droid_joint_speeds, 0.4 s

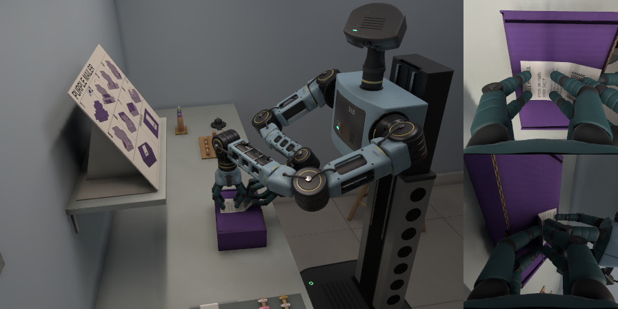R joints 59 13 -94 116 3 -108 98, 440 14 854, 81 -9 -58, 57 -7 82, 0, tips 19 -6 131, 19 8 131, -19 8 131, -19 -5 131. L joints 69 8 -69 74 64 -100 53, 508 4 845, 0 0 -100, -99 11 0, 28, tips 19 22 131, 19 -22 131, -19 -22 131, -19 22 131. Torso joints 632. Base. Camera 677 1056 1620, -15 -86 -49, -98 19 -4

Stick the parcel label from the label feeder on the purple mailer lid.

[0.00, 0.00, 0.00, 0.00, 0.00, 0.00, 0.00, 1.00, 0.000, 0.000, 0.000, 0.000, 0.000, 0.000, 0.000, 0.000, 0.000, 0.000, 0.001, -0.002, 0.00, 0.00, 0.00, -0.01, 0.00, 0.01, -0.01, 0.75, 0.000, 0.000, 0.000, 0.000, 0.000, 0.000, 0.000, 0.000, 0.000, 0.000, 0.000, 0.000, 0.000, 0.000, 0.000, 0.000]
